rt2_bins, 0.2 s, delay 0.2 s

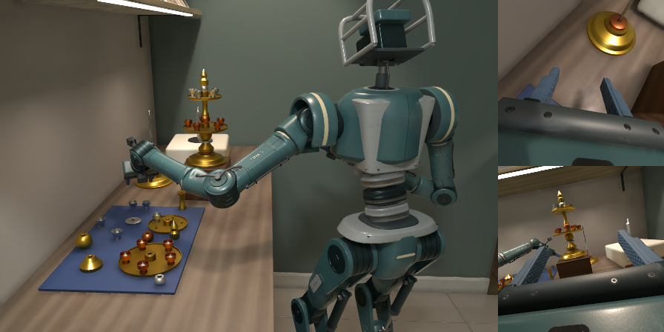R 305 74 212, 46 81 38, 87 -50 1, 110. L 386 684 87, 75 3 -67, 4 -100 0, 65. Base. Camera -1004 775 577, 90 -32 -31, -33 -94 0

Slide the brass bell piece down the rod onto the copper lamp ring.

0 128 128 128 128 128 128 0 93 142 127 128 128 142 103 128 128 128
